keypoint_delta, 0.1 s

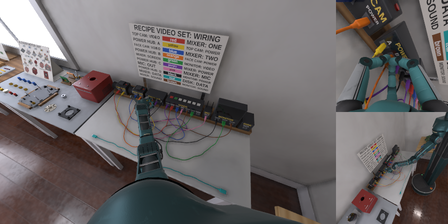R -128 656 655, 35 44 83, 88 -45 -13, 1, tips 0 -13 152, 0 0 146, -11 7 152. Base. Head -18 50. Camera 734, 0 76 64, 100 0 0

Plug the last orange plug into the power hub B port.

R500500499505498500497502501t500500499i509505504m503499498
